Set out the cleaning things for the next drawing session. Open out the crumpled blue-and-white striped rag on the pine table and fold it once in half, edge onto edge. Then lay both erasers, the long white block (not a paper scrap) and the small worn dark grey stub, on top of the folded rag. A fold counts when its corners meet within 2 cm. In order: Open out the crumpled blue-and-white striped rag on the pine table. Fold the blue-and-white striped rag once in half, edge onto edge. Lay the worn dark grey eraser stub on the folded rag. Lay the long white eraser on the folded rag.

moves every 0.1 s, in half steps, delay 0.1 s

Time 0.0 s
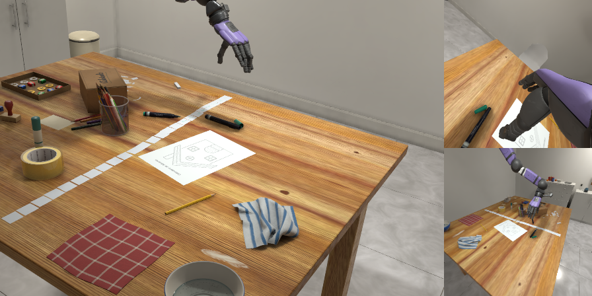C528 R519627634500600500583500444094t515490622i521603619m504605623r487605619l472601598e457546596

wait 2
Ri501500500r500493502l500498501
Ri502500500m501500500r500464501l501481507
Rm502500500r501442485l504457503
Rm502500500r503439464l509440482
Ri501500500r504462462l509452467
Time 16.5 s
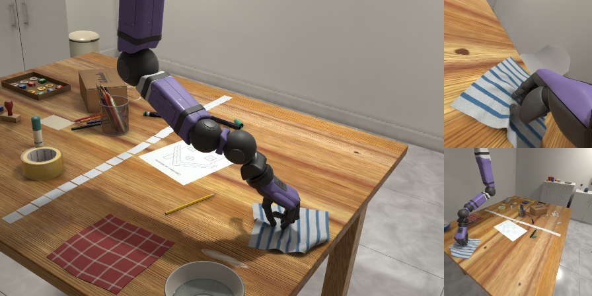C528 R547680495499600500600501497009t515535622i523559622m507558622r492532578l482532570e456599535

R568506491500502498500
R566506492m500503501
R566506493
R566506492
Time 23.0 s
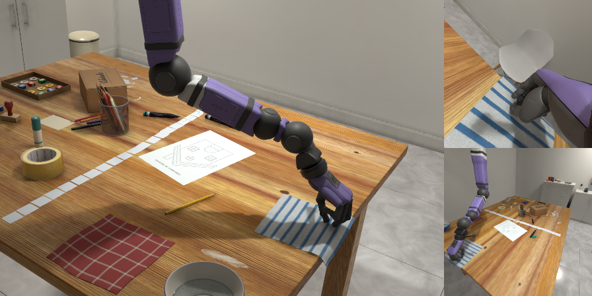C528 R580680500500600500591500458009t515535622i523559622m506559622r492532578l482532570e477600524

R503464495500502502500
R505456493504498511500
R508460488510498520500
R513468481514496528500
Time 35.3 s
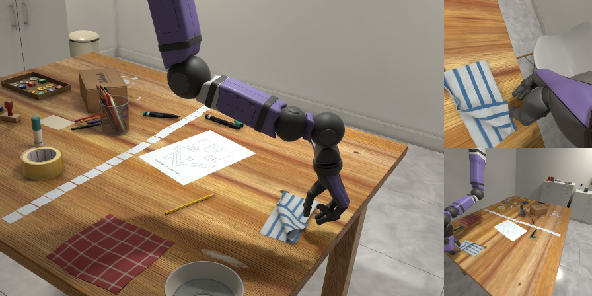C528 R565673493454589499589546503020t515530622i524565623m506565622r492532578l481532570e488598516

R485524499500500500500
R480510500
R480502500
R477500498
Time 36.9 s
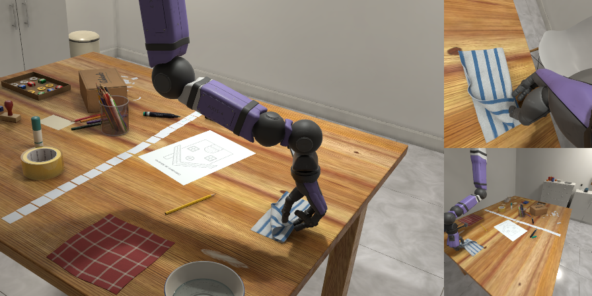C528 R553677493453588499588547503020t515530622i524565623m506565622r492532578l481532570e478600520

R483496507500504502500
R476500503
R473502499
R469504500
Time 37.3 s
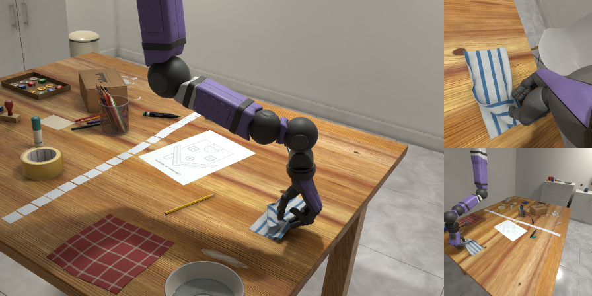C528 R550676494453588500588547501020t515530622i524565623m506565622r492532578l481532570e475600521

R469504500500500498500
R467504500499500496500
R464504501499500494500
R462502501500500492500
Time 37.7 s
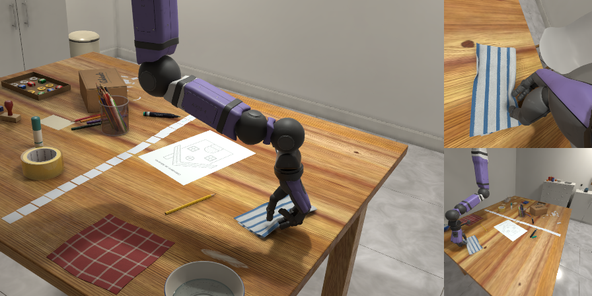C528 R543677494454589500589546500020t515530622i524565623m506565622r492532578l481532570e469601524

R461502499500500488500
R459502500500500488500
R462502501500500488500
R466502502500500488500
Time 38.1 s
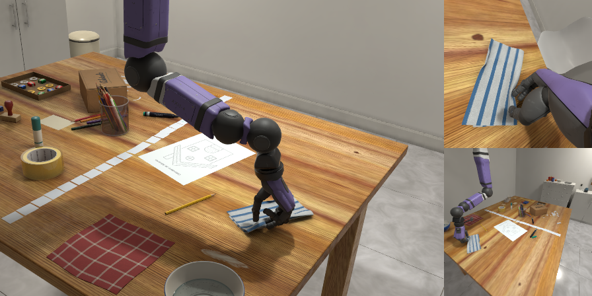C528 R535678494461592500592539500020t515530622i524565623m506565622r492532578l481532570e460600530

R467502506500500490500
R469502510500500492500
R471502508500500492500
R470502504500500492500
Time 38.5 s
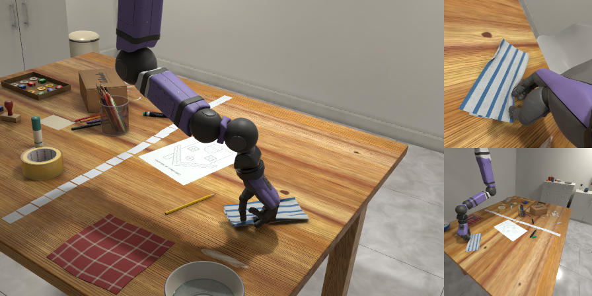C528 R528678495469595500595531500020t515530622i524565623m506565622r492532578l481532570e454599538

R470500502501500494500
R474494501500500492500
R484476499499500484500
R496460499500502478500
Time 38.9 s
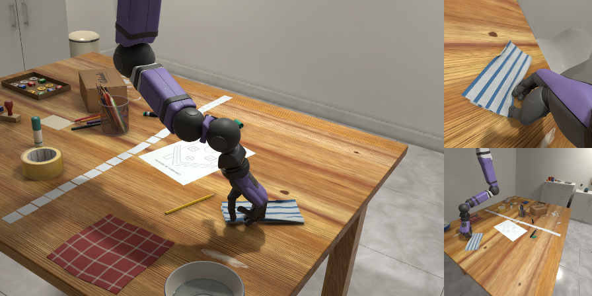C528 R521677496477597500597523500020t515530622i524565623m506565622r492532578l481532570e453597547

R522450496501504475500
R547446489499504476500
R566446485500506478500
R577450485500508480500
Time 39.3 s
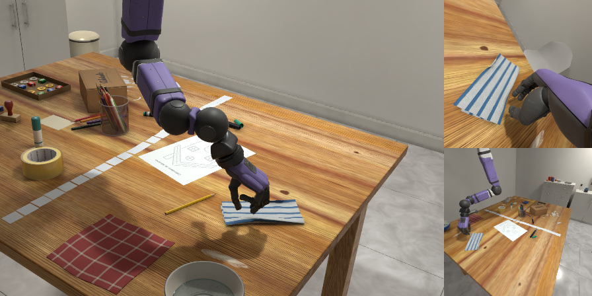C528 R528666494495600500600505498020t515530622i524565623m506565622r492532578l481532570e455597548

R566460485501506485500
R547472491500504490500
R524486495
R506496501
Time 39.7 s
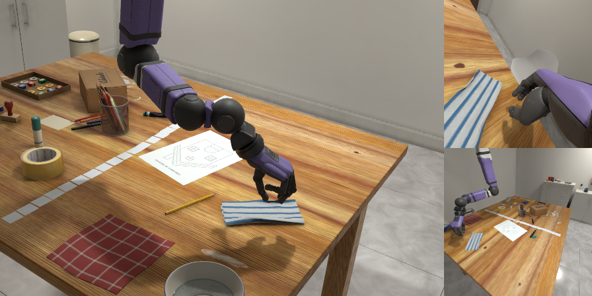C528 R541659492504600500600496494020t515530622i524565623m506565622r492532578l481532570e455598543

hold
hold
B499499500
B494493500
B486481500
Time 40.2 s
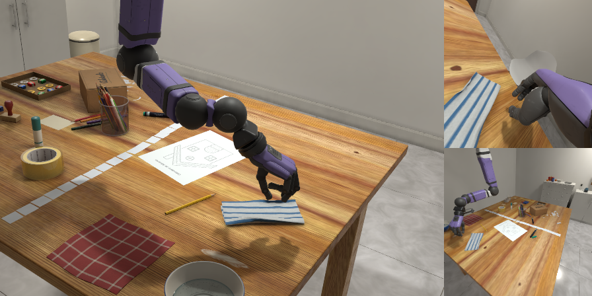C528 R541658492505600500600495493020t515530622i524565623m506565622r492532578l481532570e454598543

B477469500
B470461500
B468458500
B471461500
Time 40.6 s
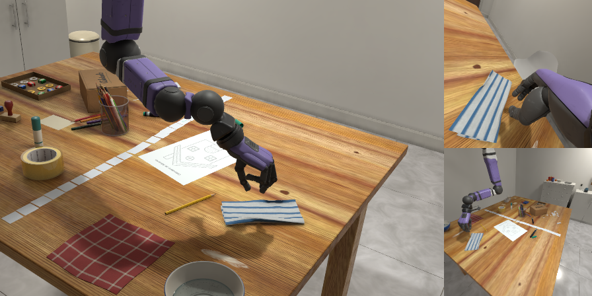C528 R527658502505600500600495493020t515530622i524565623m506565622r492532578l481532570e442598551

B478470500
R504498497 B487483500
hold
hold
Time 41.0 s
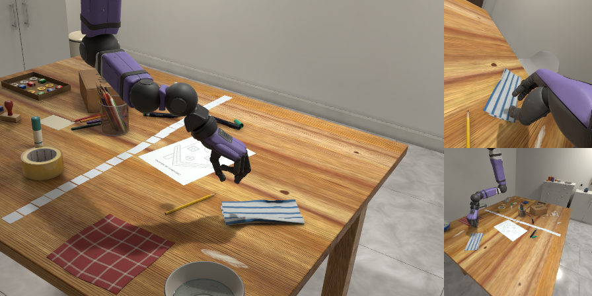C528 R515658510505600500600495493020t515530622i524565623m506565622r492532578l481532570e428598560

hold
hold
hold
hold
R506512509499500494500
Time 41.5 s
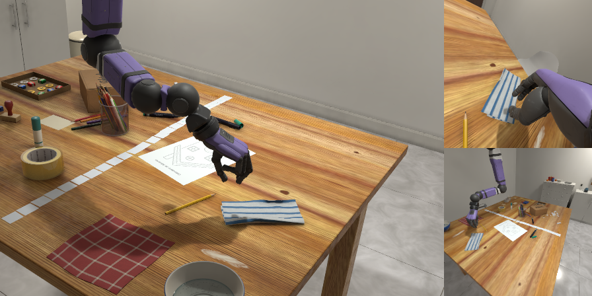C528 R516658509505600500600495493020t515530622i524565623m506565622r492532578l481532570e429598560

R514528522499500486500
R519546537500500478500
R524556540499500474500
R519556533498500478500
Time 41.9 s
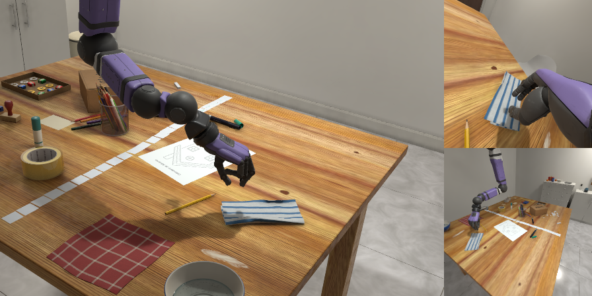C528 R519664514514599500599486493020t515530622i524565623m506565622r492532578l481532570e425597562

R512550522497502484500
R506544511
R501538506
R502530500
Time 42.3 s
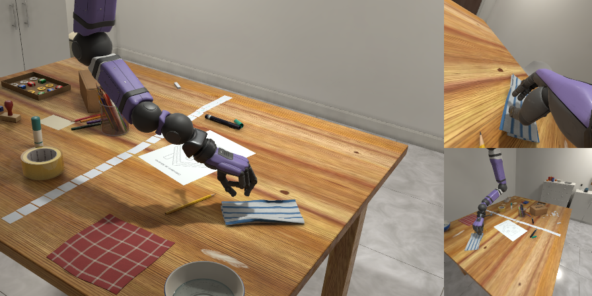C528 R522675519526597498596474493020t515530622i524565623m506565622r492532578l481532570e423597560

R500522498
R500512490
R501506484
R502504477t498496501
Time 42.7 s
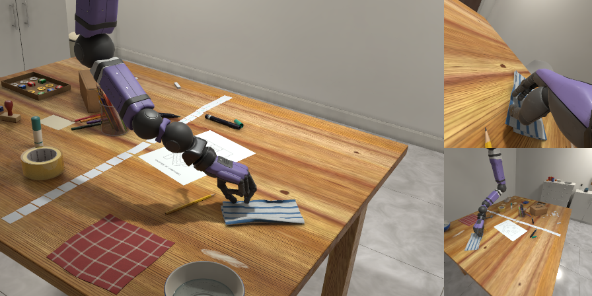C528 R522679518526597498596474493017t516533621i524565623m506565622r492532578l481532570e425598559

R502502477
R499488486t497494501
R499472496
R500458502t499498501
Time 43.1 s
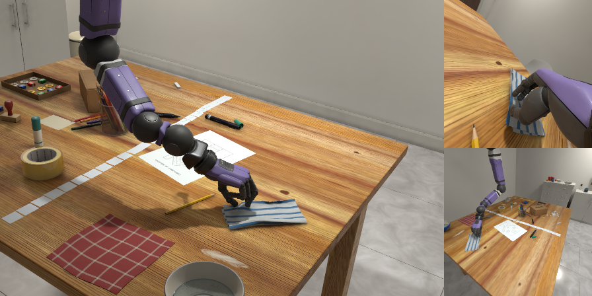C528 R523677514526597498596474493021t515530622i524565623m506565622r492532578l481532570e427598559

R505448503t501501500
R511438504
R516432507500500502500
R515442505
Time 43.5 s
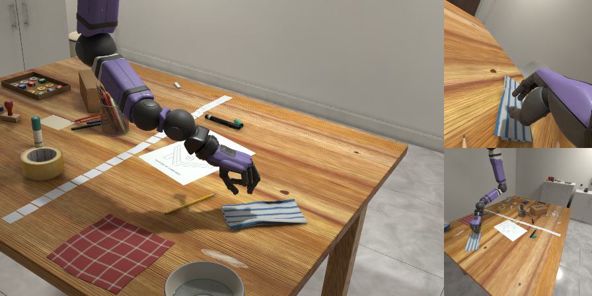C528 R524667515526597498596474493021t515529622i524565623m506565622r492532578l481532570e425598561

R511460504500500502500
R507480503
R502494500
hold
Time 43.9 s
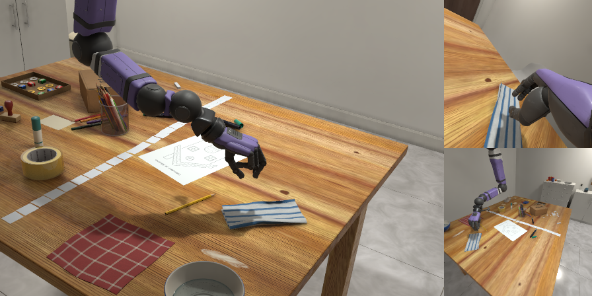C528 R526658516524597498597476493021t515530622i524565623m506565622r492532578l481532570e423597560

hold
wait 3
R502500500
hold
hold
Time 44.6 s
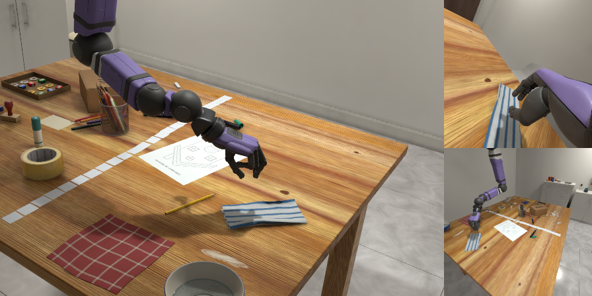C528 R526658516524597498597476493021t515530622i524565623m506565622r492532578l481532570e423597560

hold
R498502498502506502500
R495506497502516502500
R491512498503526504500
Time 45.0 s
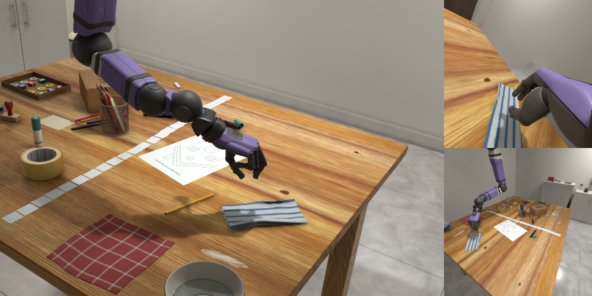C528 R526658515523597498597476489021t515530622i524565623m506565622r492532578l481532570e423597560

R487516498503532506500
R487516496503534506500
R487516494503536506500
R487514494503536506500
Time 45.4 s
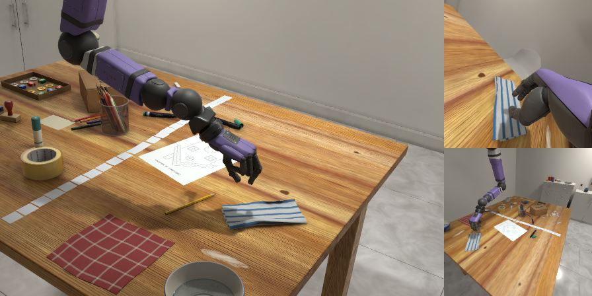C528 R523662515519598496592481466021t515530622i524565623m506565622r492532578l481532570e415596558

R487514494503536506500
R487516494503536507500
R489516494503536507500
R489516494503538506500
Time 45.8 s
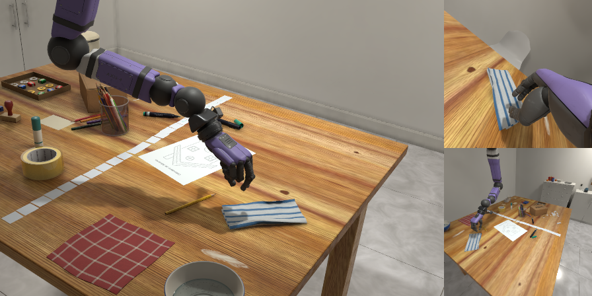C528 R520665513513599495580486442021t515530622i524565623m506565622r492532578l481532570e412596548

R487516494503538506500
R489514494503536507500
R491514494503536507500
R491514496503536507500
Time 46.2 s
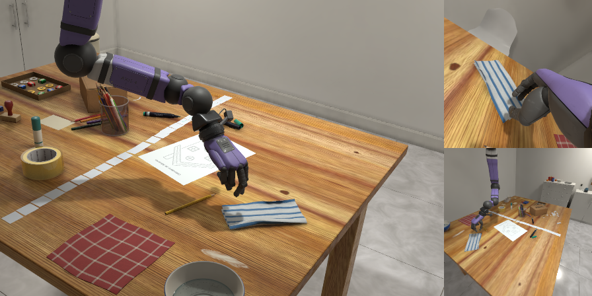C528 R517669512507600495559492420021t515530622i524565623m506565622r492532578l481532570e420598540

R491514496503536507500
R493516495501530506500
R493520495501522504500
R491532498
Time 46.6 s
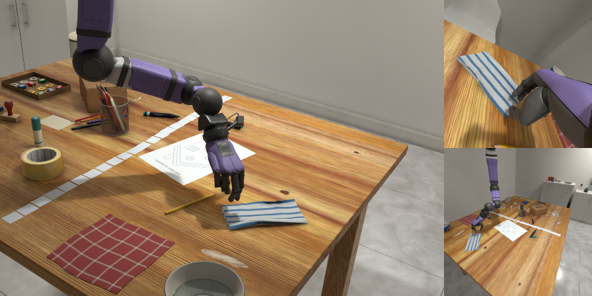C528 R515672512503600496542495409021t515530622i524565623m506565622r492532578l481532570e428600540

R496540499500504502500
R496536499
R500526500
R500514498
